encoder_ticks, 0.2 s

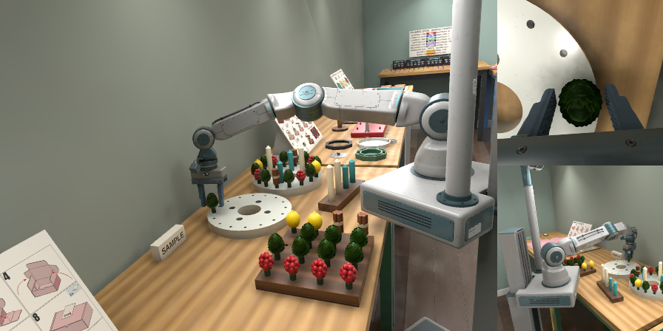R joints -30 77 50 43 -46 72 -71, 537 524 66, -6 7 -100, 73 69 0, 53. Torso joints 612. Base. Camera -548 968 559, 83 -46 -31, -52 -85 -12
1703,2929,2617,2540,1525,2872,1236,53,612,0,0,2048

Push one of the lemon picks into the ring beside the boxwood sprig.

1706,2904,2621,2546,1535,2893,1235,53,612,0,0,2048
